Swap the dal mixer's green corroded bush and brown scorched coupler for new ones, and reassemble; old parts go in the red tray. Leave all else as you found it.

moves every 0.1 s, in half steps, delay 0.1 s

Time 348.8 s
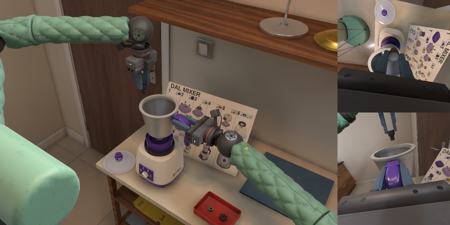C538 R503678471421500561561500579029e607680326 L478658490500600501562500578025e350605486

L559502445500494500500e573480507
L545506463500496500500
L524506478
L511500487499498498500
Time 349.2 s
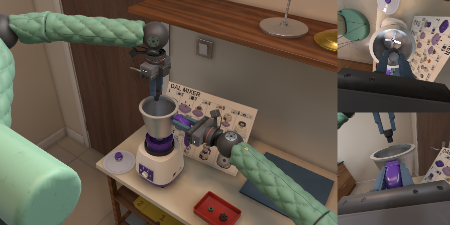C538 R503678471421500561561500579029e607680327 L487659484499600501560500580025e360601486

L503498493
hold
hold
hold
hold
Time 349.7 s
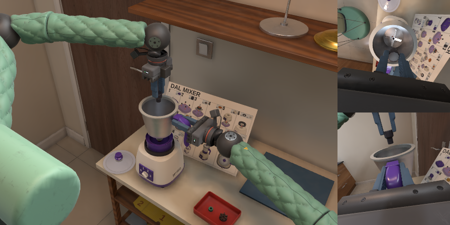C538 R503678471421500561561500579029e607680327 L487660484500600500560500580025e360601486

hold
R496502498
R494510499
R497514500
R500510497
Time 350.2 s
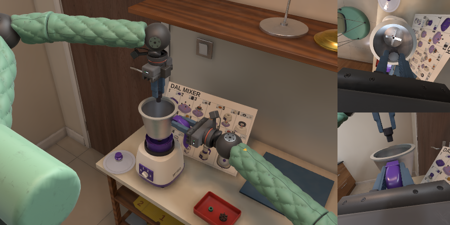C538 R502681472421500561561500579029e606682327 L487660484500600500560500580025e360601486

R500508497
R499508496
R498508497
R499504498
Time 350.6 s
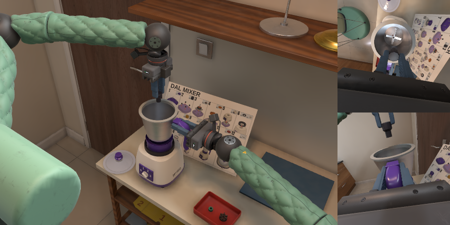C538 R502683472421500561561500579029e606684327 L487660484500600500560500580025e360601486

hold
R500496497
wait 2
R500498497504502502500 L499506496
R499502498 L498520497
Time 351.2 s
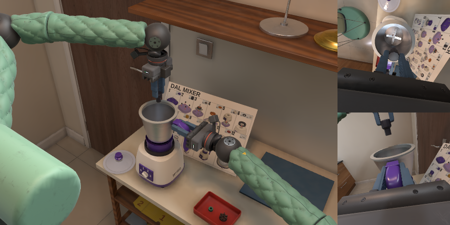C538 R503684472421500561561500579029e606685327 L487660484500600500560500580025e360602486

R499506498 L499540498
R499506498 L499554498e518522514
R500508497 L499564498e518524514
R499506496 L500566497e519528516
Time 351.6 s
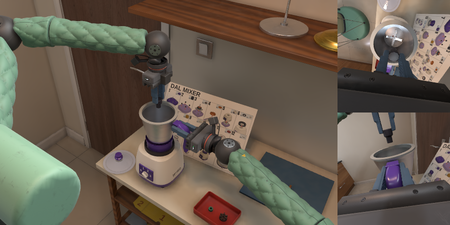C538 R503686472421500561561500579029e606688327 L487669484500600500560500580025e360605488

R499504496 L500570497e520532518
R500500497 L500566497e522530517
R500498497 L499554498
L498540497
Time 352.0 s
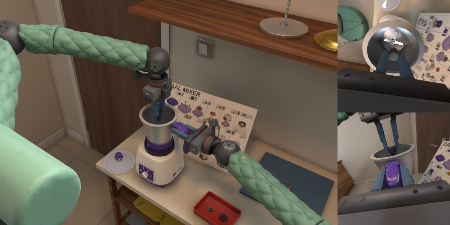C538 R503688472421499561561500579029e606689326 L487684484500600500560500580025e362611491

R498496497 L498520497
L499508496
hold
hold
